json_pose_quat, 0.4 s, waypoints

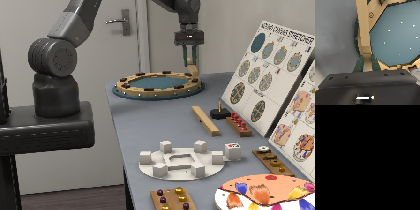R 563 297 87, 1 0 -100, -100 8 -1, 21. Base. Camera 161 -1666 488, 13 95 -27, 99 -15 -5
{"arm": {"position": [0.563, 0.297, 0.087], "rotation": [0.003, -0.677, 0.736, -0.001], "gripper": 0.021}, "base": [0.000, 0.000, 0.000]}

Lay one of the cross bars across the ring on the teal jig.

{"arm": {"position": [0.450, 0.304, 0.084], "rotation": [-0.001, -0.706, 0.708, 0.000], "gripper": 0.000}}
